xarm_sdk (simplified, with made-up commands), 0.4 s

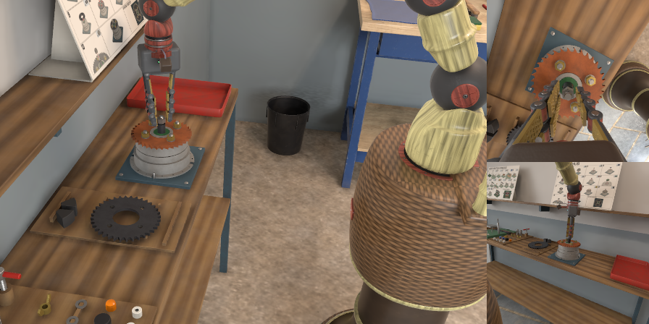R 691 -15 149, 0 0 -100, -88 -47 0, 27. Base. Camera 373 1166 800, 7 -84 -54, -99 -12 6
arm.set_servo_cartesian([691.0, -15.1, 149.2, 179.8, -0.1, -62.2])
arm.set_gripper_position(175)
base.move(0.0, 0.0, 0.0)

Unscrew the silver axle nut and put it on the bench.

arm.set_servo_cartesian([688.9, -14.9, 149.1, 180.1, -0.2, -113.0])
